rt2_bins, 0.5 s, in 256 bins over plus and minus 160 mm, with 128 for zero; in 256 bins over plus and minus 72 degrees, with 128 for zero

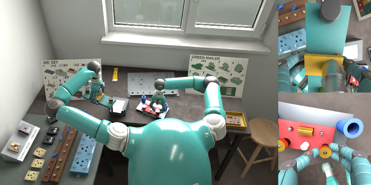R 469 -43 813, -1 0 -100, -36 -93 0, 22, tips 0 -20 145, 12 17 146, -12 20 147. L 455 334 989, 0 0 -100, 84 -54 0, 65, tips 0 41 145, 12 -41 146, -12 -41 146. Base. Camera -543 214 1979, 71 -9 -69, -12 -99 1

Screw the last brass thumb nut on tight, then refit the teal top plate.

0 128 127 128 128 128 85 249 128 138 124 128 120 126 128 121 126 128 128 128 128 128 128 154 128 128 128 128 128 128 128 128 128 128 128 128
